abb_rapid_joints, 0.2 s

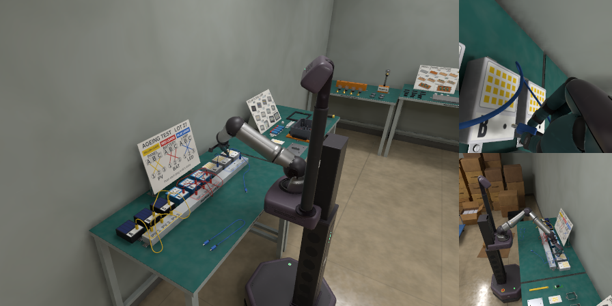R joints -10 62 -43 80 -4 19 19, 631 -283 88, -25 -43 -86, 87 -50 0, 1, tips 17 34 124, 16 56 127, 7 45 64, -10 42 57, -22 41 52. Torso joints 687. Base. Camera -325 1212 1040, 47 -75 -47, -85 -53 0
MoveAbsJ [-10.1,61.9,-43.3,79.6,-3.7,19.0,18.7], vmax, fine, tool0;
g_MoveTo 1.3;
Set_thumb [17.4,34.1,124.5];
Set_index [15.8,56.2,126.6];
Set_middle [6.7,44.5,63.7];
Set_ring [-9.9,42.3,56.7];
Set_little [-22.2,41.2,51.9];
Set_torso [687.1];
Set_base [0.0,0.0,0.0];

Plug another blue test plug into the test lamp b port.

MoveAbsJ [-10.0,63.4,-43.3,79.7,-3.4,17.8,19.3], vmax, fine, tool0;
g_MoveTo 0.0;
Set_thumb [17.6,42.7,122.5];
Set_index [16.9,45.9,123.4];
Set_middle [6.7,44.5,64.2];
Set_ring [-10.0,42.4,57.2];
Set_little [-21.9,41.1,52.0];
